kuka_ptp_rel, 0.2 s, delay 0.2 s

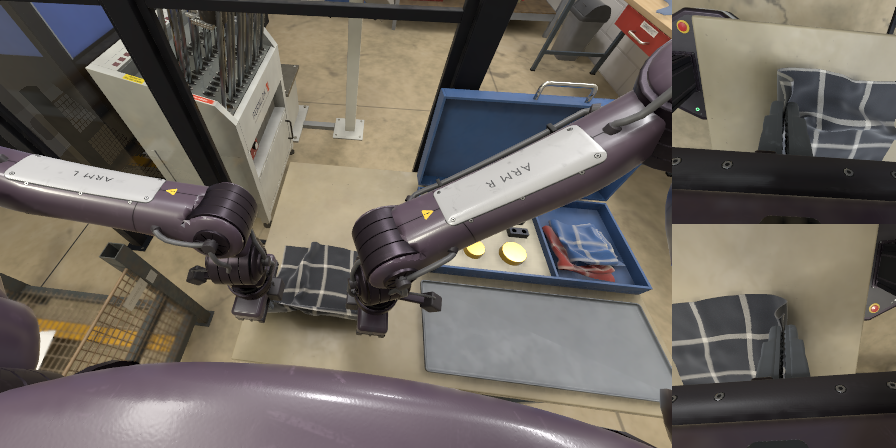R joints 107 10 -122 126 -58 -5 110, 298 -33 82, 5 0 -100, -100 -1 -5, 2. L joints 93 50 -115 137 -73 -17 84, 298 170 82, 5 0 -100, 100 0 5, 3. Torso joints 767. Base. Head 7 56. Camera 126 10 646, 56 7 -83, 12 -99 0

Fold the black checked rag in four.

R: PTP_REL {A1 1.48, A2 1.96, A3 0.31, A4 -4.00, A5 -0.26, A6 6.23, A7 -5.18}
R: GRIP(0.0)
L: PTP_REL {A1 4.10, A2 -2.24, A3 -1.00, A4 -4.89, A5 0.45, A6 7.46, A7 -2.63}
L: GRIP(0.0)
